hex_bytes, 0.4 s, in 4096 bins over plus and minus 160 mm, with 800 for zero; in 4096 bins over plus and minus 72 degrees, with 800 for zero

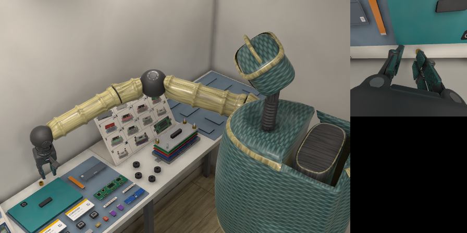R -522 1228 1279, -13 97 22, -87 0 -49, 33. Base. Camera 1306, 1 59 81, 100 -1 0

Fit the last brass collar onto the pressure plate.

7299849567957CA634B56800800800
